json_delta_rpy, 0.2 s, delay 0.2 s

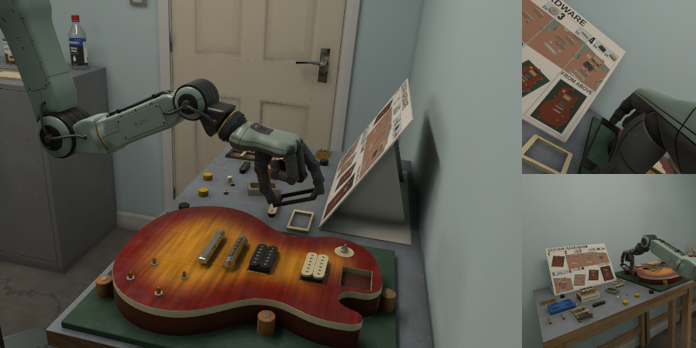R 505 -468 106, 26 -28 -92, 59 -71 38, 57, tips 20 5 149, 20 109 150, 8 54 77, -14 52 69. Base. Camera 8 -1155 498, 48 79 -39, 86 -50 5

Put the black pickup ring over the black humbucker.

{"arm": {"position": {"x": -20.3, "y": -17.8, "z": 1.3}, "rotation": {"roll": 3.6, "pitch": -2.7, "yaw": -13.7}, "grip": 0.36}}
